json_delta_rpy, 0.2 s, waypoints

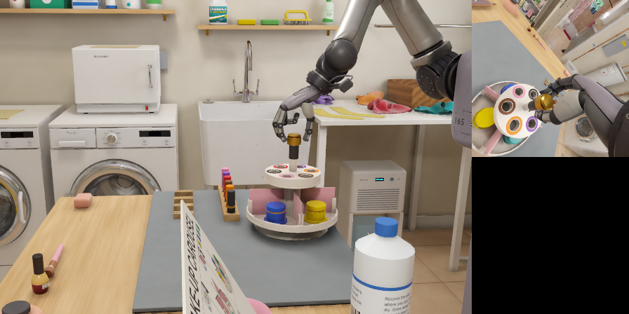R 502 -111 228, -1 0 -100, 94 -34 -1, 35, tips 13 15 105, 20 63 105, 6 63 105, -9 34 55. Base. Camera 1023 927 486, -33 -91 -26, -94 34 1

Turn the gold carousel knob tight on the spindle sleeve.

{"arm": {"position": {"x": -0.1, "y": 0.4, "z": 0.2}, "rotation": {"roll": 0.2, "pitch": -0.5, "yaw": 32.7}, "thumb": {"thumb_x": -0.3, "thumb_y": -0.2, "thumb_z": 0.0}, "index": {"index_x": 0.0, "index_y": -0.8, "index_z": 0.0}, "ring": {"ring_x": 0.0, "ring_y": 0.0, "ring_z": 0.1}}, "base": {"forward": 0.0, "left": -0.1, "turn_left": 0.0}}
